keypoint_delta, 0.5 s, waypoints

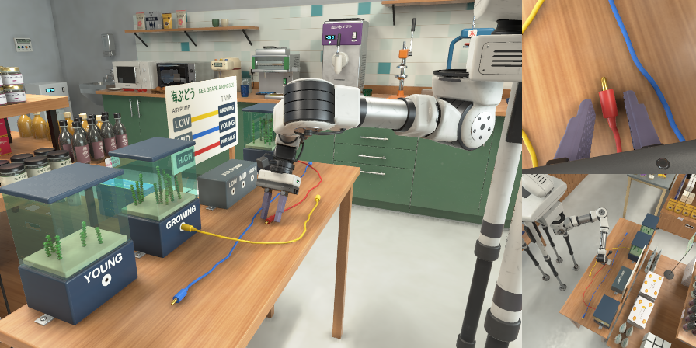R 22 444 944, -23 88 -41, -87 0 49, 31. Base. Camera 459, 0 32 95, 100 1 0

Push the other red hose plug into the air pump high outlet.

R500501500473500515527500484
